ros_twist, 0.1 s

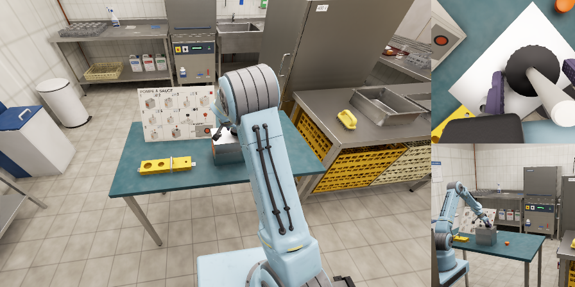R 659 22 1040, 39 -24 -89, -52 -86 1, 71. Base. Camera 21 174 1578, 71 -9 -70, -13 -99 0

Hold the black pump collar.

twist: {linear: {x: -0.038, y: 0.005, z: -0.001}, angular: {x: -0.01, y: 0.00, z: 1.35}}
gripper: {position: 0.071}
cmd_vel: {linear: {x: 0.000, y: 0.000}, angular: {z: 0.00}}
